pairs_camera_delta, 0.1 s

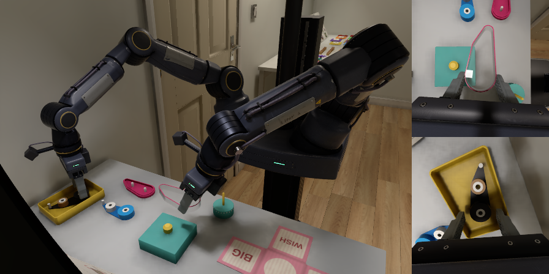R -364 148 839, 3 89 45, -59 -35 73, 58. L -34 151 695, -34 70 62, 54 -40 74, 56. Base. Camera 544, -3 -89 -46

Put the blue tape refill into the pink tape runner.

R: position x=+6 y=-19 z=-12 rotation rx=+0.1 ry=+2.7 rz=+1.3 | L: position x=+0 y=+0 z=+0 grip=-11 | base forward=+0 left=+0 turn_left=+0.0
